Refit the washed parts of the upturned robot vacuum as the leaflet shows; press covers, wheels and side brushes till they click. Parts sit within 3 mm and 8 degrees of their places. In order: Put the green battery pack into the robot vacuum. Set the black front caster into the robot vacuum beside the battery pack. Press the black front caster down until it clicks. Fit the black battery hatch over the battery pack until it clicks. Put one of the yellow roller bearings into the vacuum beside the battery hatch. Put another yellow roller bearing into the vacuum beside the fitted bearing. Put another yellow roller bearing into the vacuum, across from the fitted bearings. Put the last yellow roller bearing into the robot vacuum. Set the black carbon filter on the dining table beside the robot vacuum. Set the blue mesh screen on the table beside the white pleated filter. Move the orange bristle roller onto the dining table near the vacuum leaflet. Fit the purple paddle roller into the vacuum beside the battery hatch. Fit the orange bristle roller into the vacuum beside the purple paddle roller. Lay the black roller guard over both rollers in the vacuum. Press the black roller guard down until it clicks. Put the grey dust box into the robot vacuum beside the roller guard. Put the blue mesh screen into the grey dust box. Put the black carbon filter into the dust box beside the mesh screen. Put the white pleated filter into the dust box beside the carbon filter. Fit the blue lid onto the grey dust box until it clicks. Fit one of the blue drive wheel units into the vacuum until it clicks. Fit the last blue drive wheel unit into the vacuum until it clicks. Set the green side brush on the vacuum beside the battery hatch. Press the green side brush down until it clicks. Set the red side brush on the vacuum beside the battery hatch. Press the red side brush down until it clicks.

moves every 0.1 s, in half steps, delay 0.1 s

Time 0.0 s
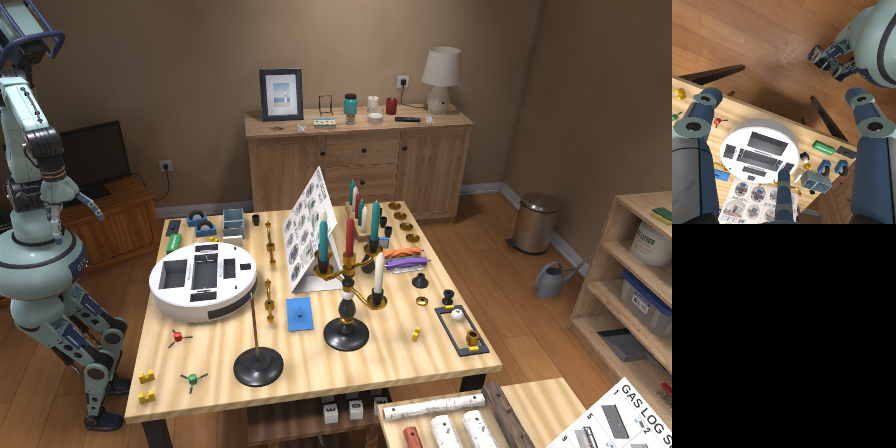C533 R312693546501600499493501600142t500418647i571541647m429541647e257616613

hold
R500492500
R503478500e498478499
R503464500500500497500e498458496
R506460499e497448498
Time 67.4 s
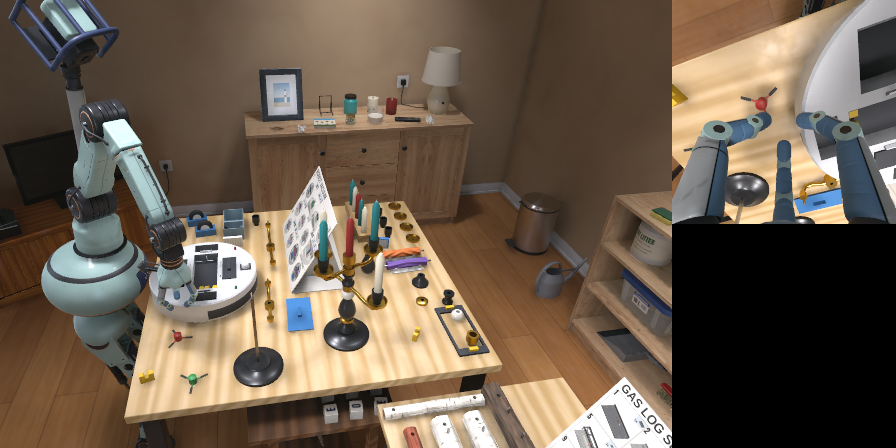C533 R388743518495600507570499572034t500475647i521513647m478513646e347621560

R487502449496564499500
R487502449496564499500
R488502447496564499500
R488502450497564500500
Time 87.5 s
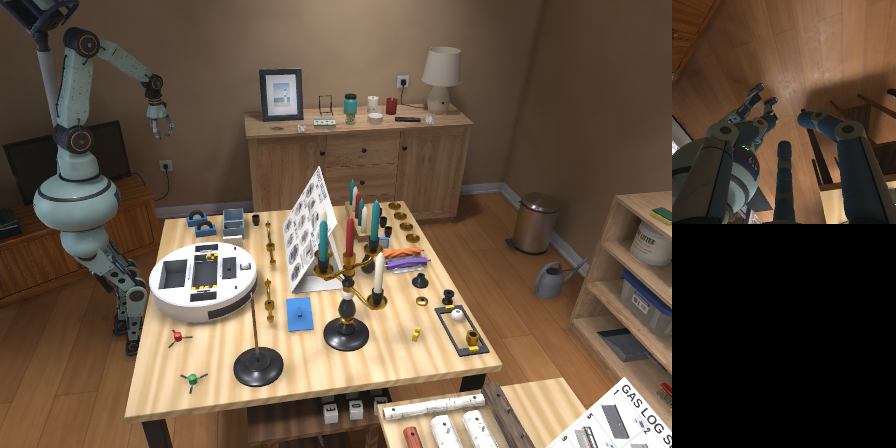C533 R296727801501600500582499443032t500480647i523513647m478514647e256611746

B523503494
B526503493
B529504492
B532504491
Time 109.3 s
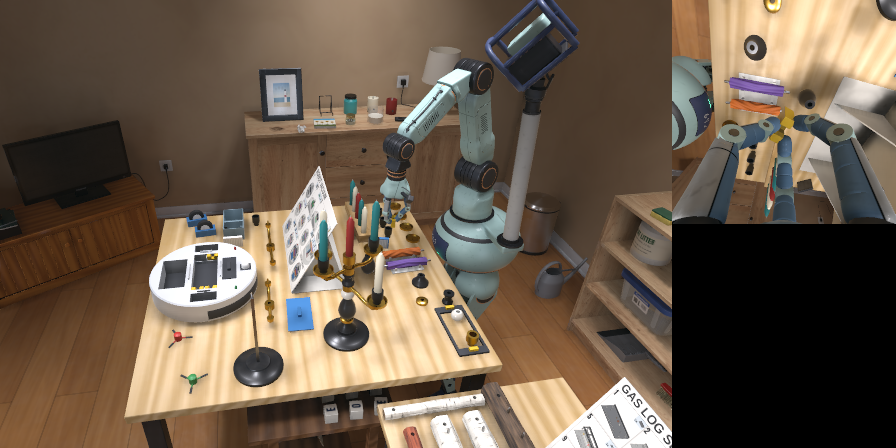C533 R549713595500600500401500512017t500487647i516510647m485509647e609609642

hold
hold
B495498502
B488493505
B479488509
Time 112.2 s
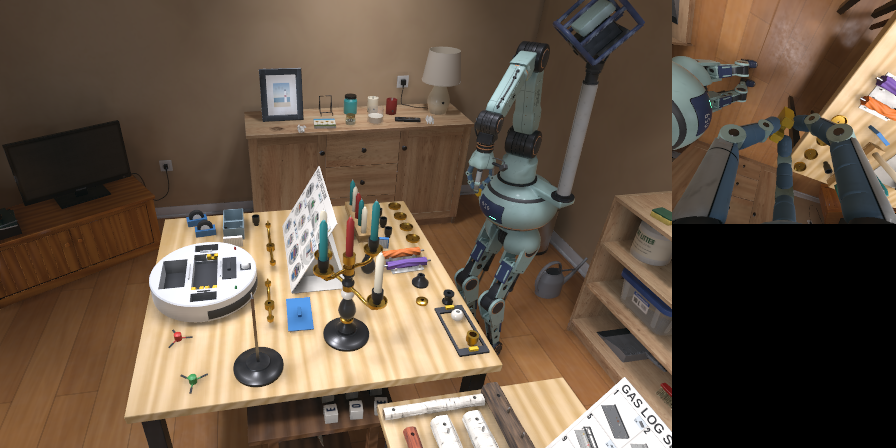C533 R634713652501600500401501487017t500487647i516510647m485509647e681609712

B502495502
B502494503
B502493504
B502493504
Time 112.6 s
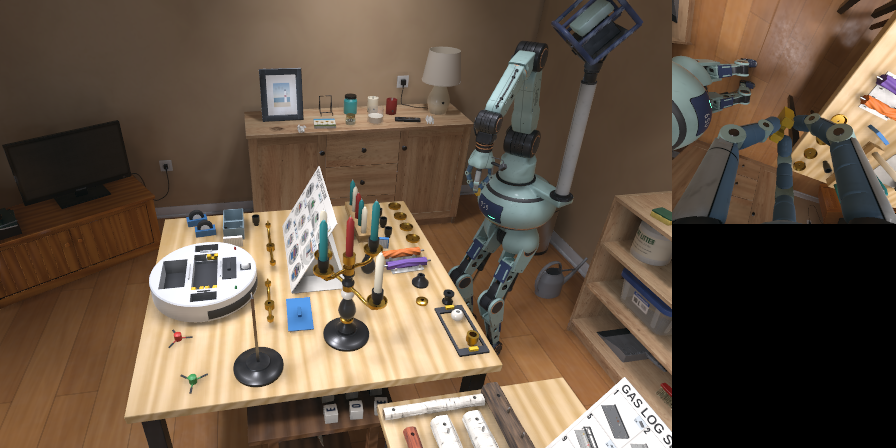C533 R633713653501600500401501486017t500487647i516510647m485509647e679609713

B503492504
B503490505
B504489506
B504488507
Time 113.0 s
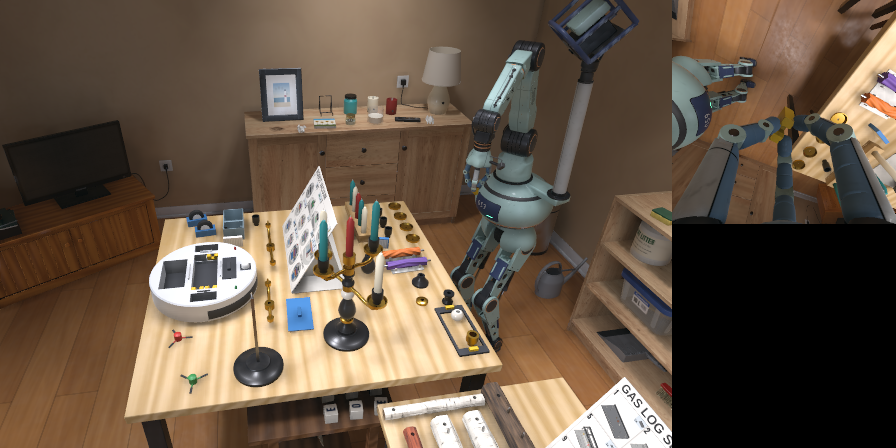C533 R631713655501600500401501484017t500487647i516510647m485509647e676609716

B505487507
B505487507
B505486508
B505484509
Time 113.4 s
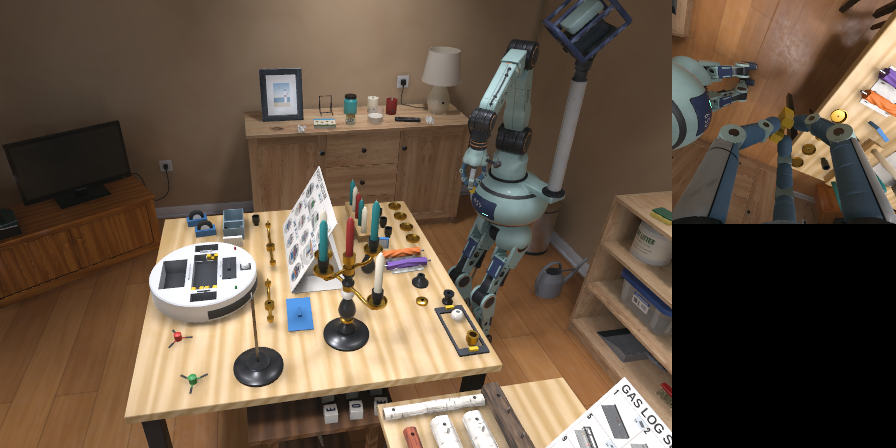C533 R628713658501600500402501482017t500487647i516510647m485509647e672609720

B506483509
B507482509
B507481510
B507480511
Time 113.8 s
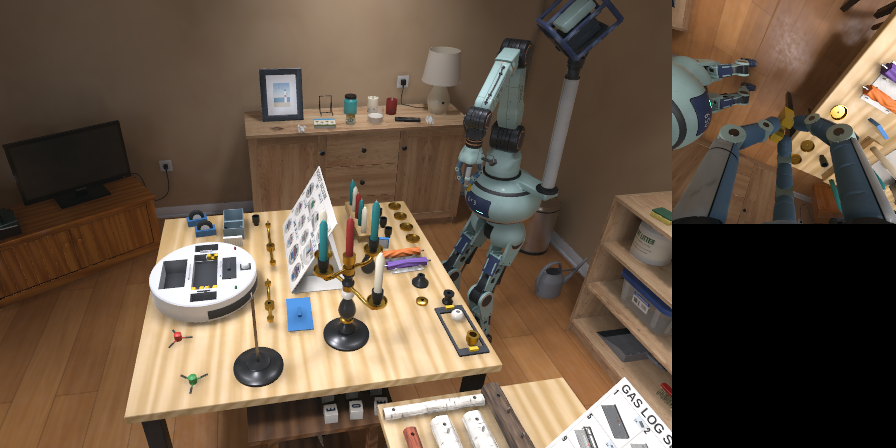C533 R625713662500600500402501480017t500487647i516510647m485509647e666609725

B507480511
B508479511
B508478512
B508476513
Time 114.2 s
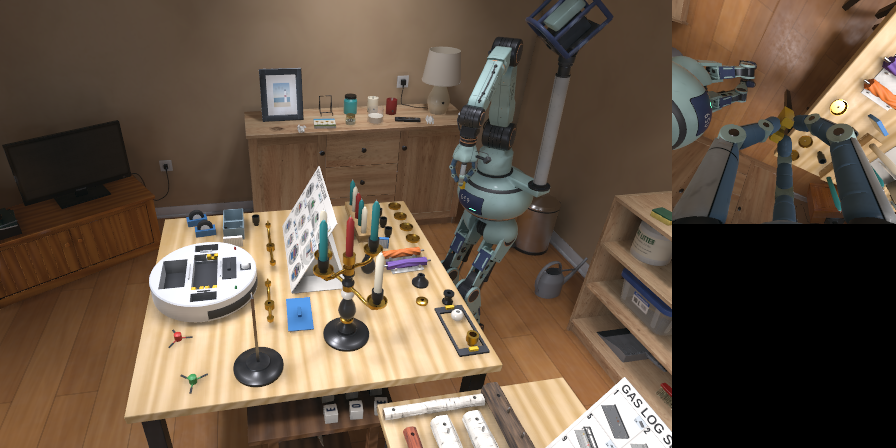C533 R620713666500600500403501476017t500487647i516510647m485509647e659609731

B509475513
B509475513
B509474514
B510473515
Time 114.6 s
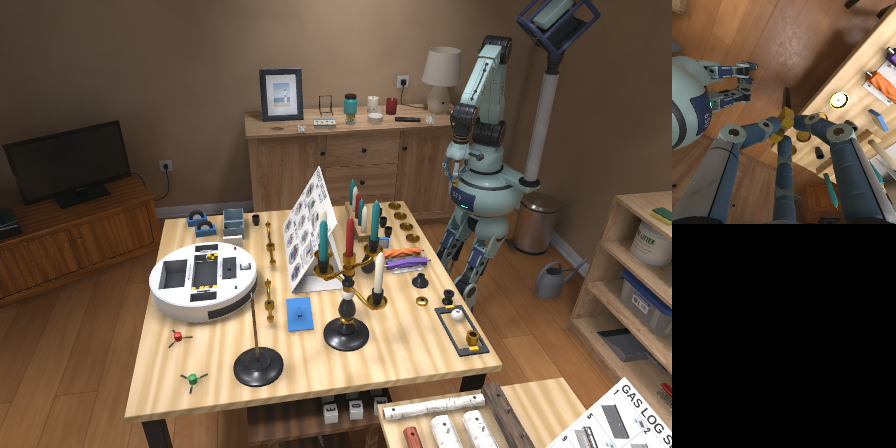C533 R615713671500600500404501472017t500487647i516510647m485509647e651609738

B510472515
B510472515
B511471516
B511470516
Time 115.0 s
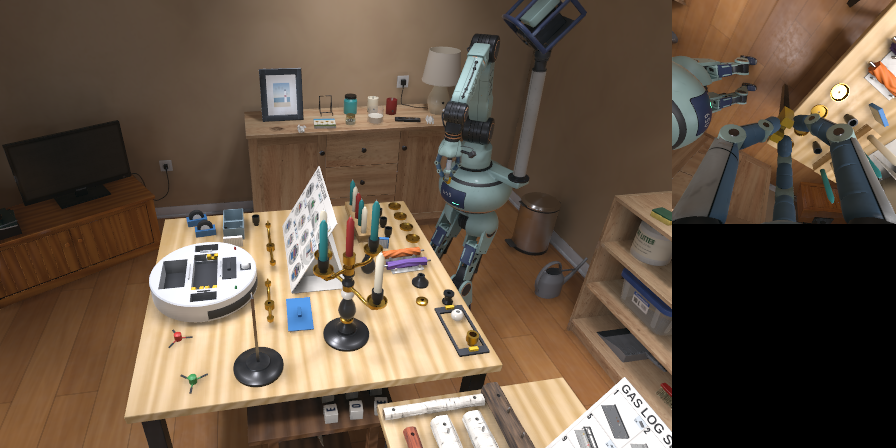C533 R608713676500600500405501468017t500487647i516510647m485509647e641609745

B511469516
B511469517
B512468518
B512467518
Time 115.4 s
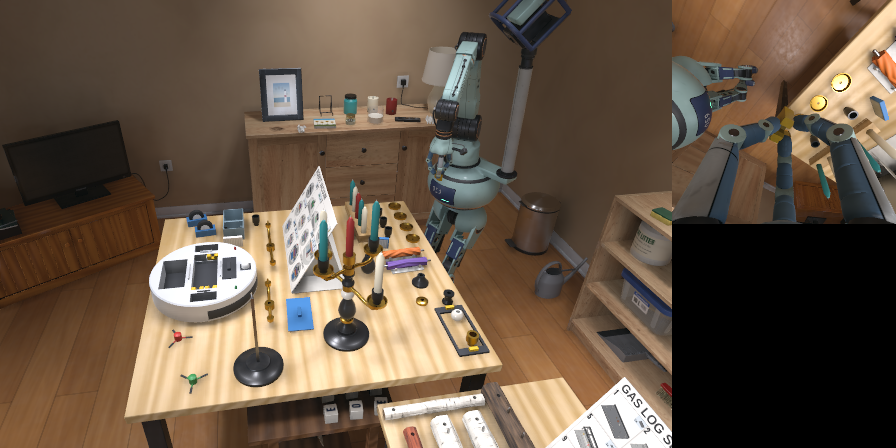C533 R600713682500600500407501463017t500487647i516510647m485509647e630609752

B512467518
B513466518
B513466518
B513464519
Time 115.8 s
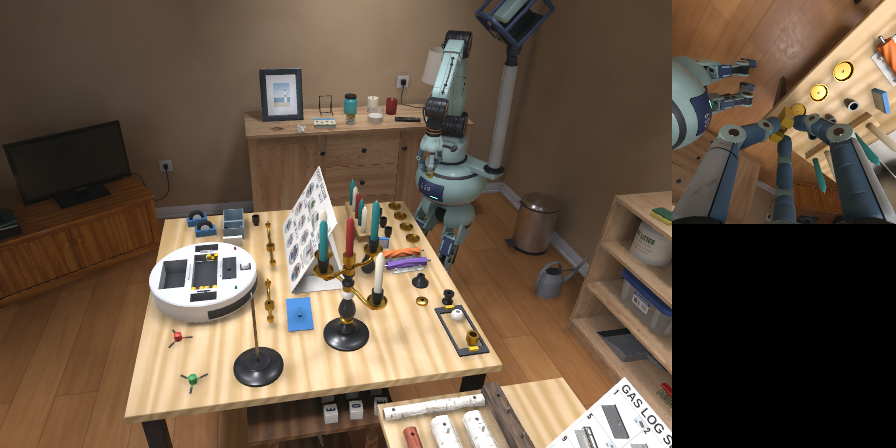C533 R592713688500600500409501458017t500487647i516510647m485509647e617609759

B513464520
B513464520
B513463520
B514462520
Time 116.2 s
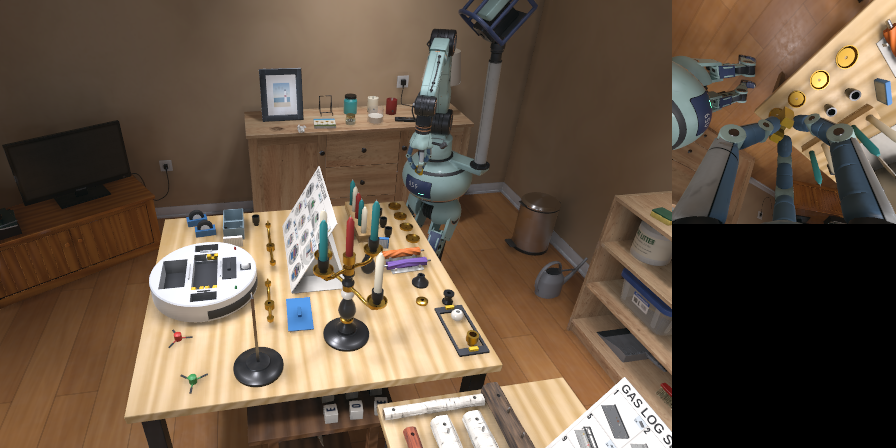C533 R582713693500600500412501453017t500487647i516510647m485509647e603609766

B514462520
B514462520
B514462521
B515461522
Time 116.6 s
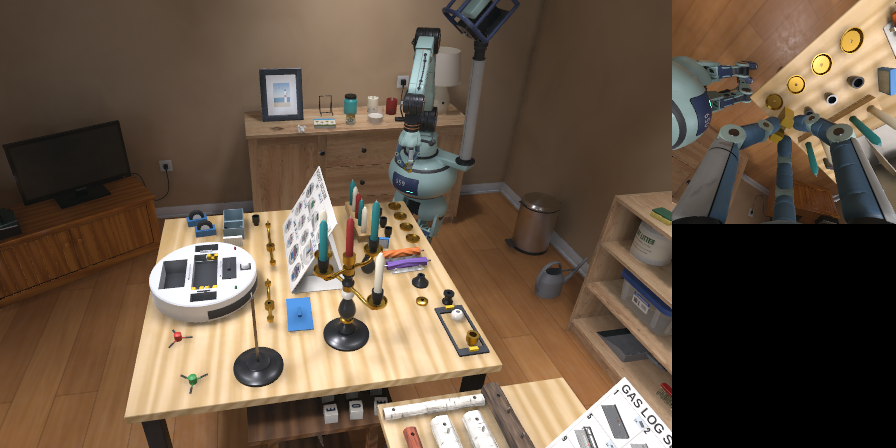C533 R572713698500600500415501447017t500487647i516510647m485509647e588609773

B515460522
B514460521
B514460521
B515460522
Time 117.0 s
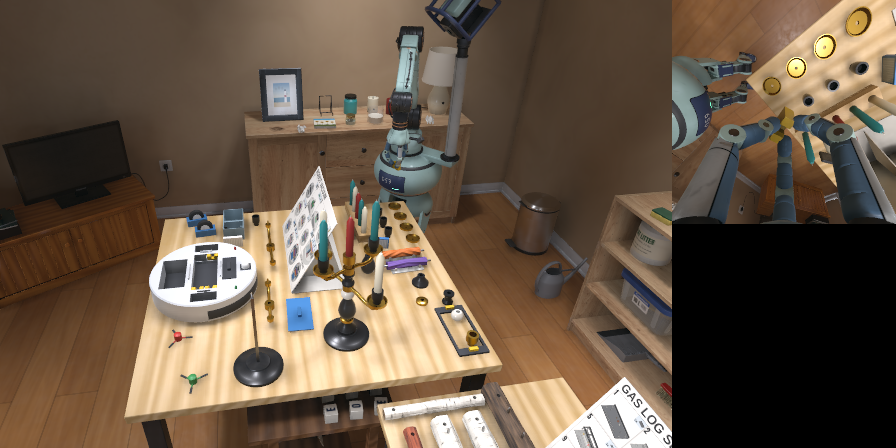C533 R561713703500600501419501442017t500487647i516510647m485509647e572609778

B515460522
B515459522
B515458522
B515459522
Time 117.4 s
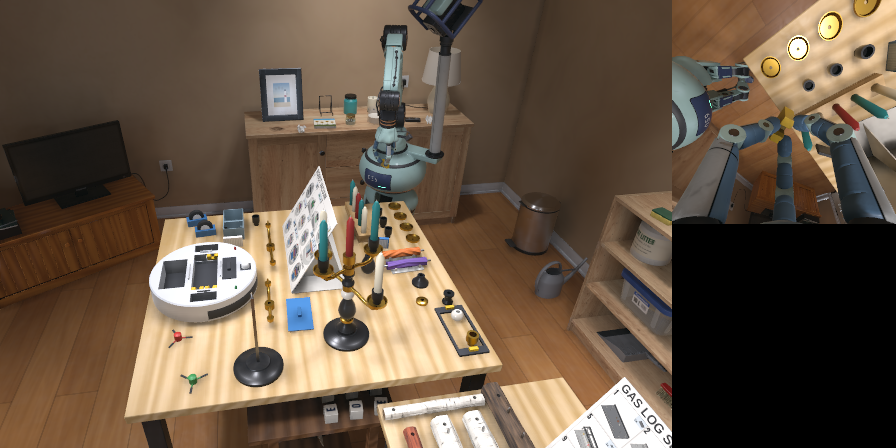C533 R549713707500600501423501437017t500487647i516510647m485509647e555609783

B516459522
B516459522
B515459523
B515459523
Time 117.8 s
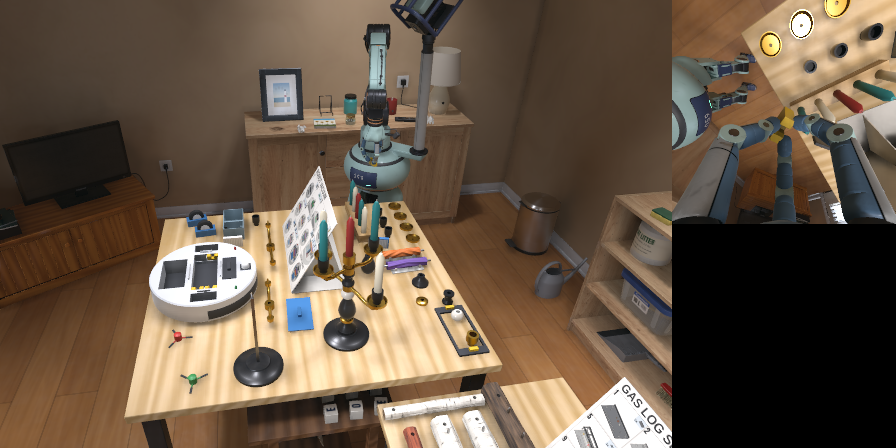C533 R537713710500600501427501431017t500487647i516510647m485509647e538609786

B515458522
B515459522
B515459522
B516459522
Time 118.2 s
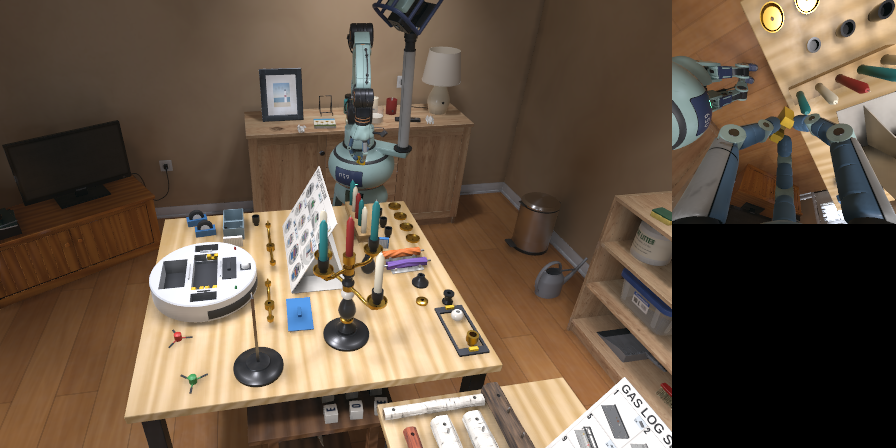C533 R525713713500600501432501427017t500487647i516510647m485509647e521609789

B516458522
B515458523
B515459522
B515460522
